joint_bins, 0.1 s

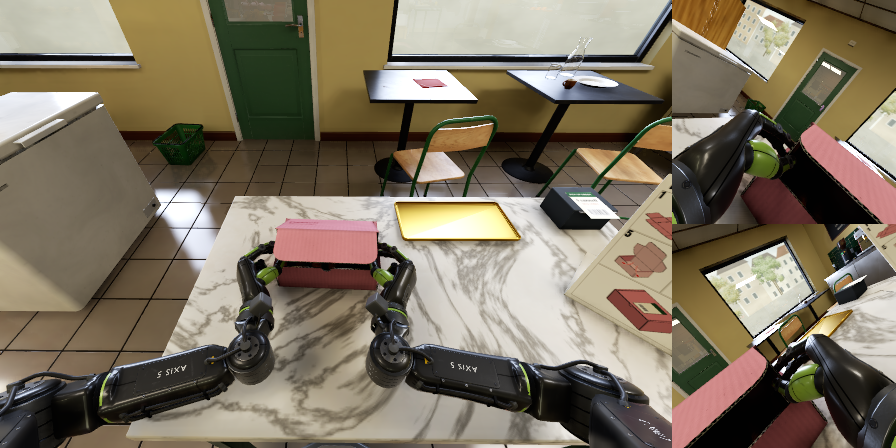R joints 35 31 -80 118 -48 -92 160, 484 -83 99, 88 42 -21, 46 -86 22, 5, tips 17 36 125, 25 59 126, 4 53 126, -10 43 56, -22 41 51. L joints 30 41 -73 122 -49 -81 163, 486 131 101, 87 -46 -19, -50 -84 -22, 5, tips 17 -34 125, 26 -58 127, 6 -52 124, -11 -42 56, -22 -42 51. Torso joints 375. Base. Camera 103 2 548, 73 1 -69, 1 -100 0

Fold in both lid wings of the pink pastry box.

125 129 130 131 126 128 126 59 128 125 128 128 130 128 128 132 128 128 128 130 127 128 129 127 130 128 131 128 127 128 56 128 131 128 128 124 128 128 125 128 128 129 130 128 129 130 128 128 128 128
